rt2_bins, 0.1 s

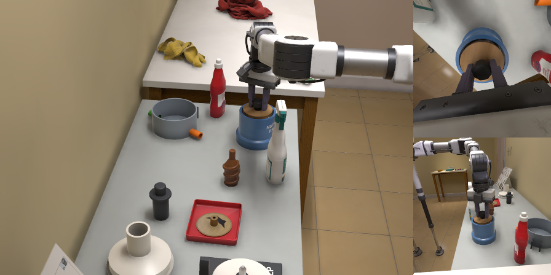R 713 -272 123, 0 1 -100, 97 -26 0, 31. Base. Camera 514 1242 989, 19 -82 -54, -97 -24 1

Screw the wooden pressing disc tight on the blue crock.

0 128 128 128 127 129 85 255 128 128 128
